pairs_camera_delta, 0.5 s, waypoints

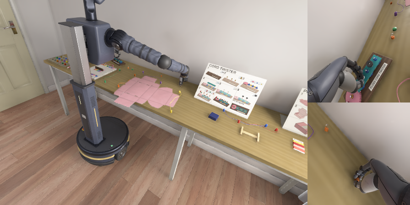R 256 -173 1478, -8 81 59, 27 -55 79, 5, tips 15 36 125, 24 53 126, 6 57 125, -10 42 59, -22 40 54. L -431 -525 1788, -8 80 59, -94 13 -32, 16, tips 14 -31 124, 24 -62 125, 7 -62 125, -10 -41 57, -21 -40 52. Base. Camera 723, 8 -81 -59

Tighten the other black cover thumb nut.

R: position x=+0 y=+0 z=+0 grip=-5 thumb thumb_x=+1 thumb_y=+7 thumb_z=-2 index index_x=-1 index_y=-3 index_z=-1 middle middle_x=+0 middle_y=-4 middle_z=-2 ring ring_x=+1 ring_y=-1 ring_z=+1 little little_x=+0 little_y=+0 little_z=+0 | L: position x=-2 y=+1 z=+4 rotation rx=-4.0 ry=+35.4 rz=+26.0 grip=-15 thumb thumb_x=+1 thumb_y=-13 thumb_z=-4 index index_x=-2 index_y=+8 index_z=-3 middle middle_x=-1 middle_y=+9 middle_z=-3 ring ring_x=+0 ring_y=-2 ring_z=-1 little little_x=+0 little_y=+0 little_z=+0 | base forward=+0 left=+0 turn_left=+0.0
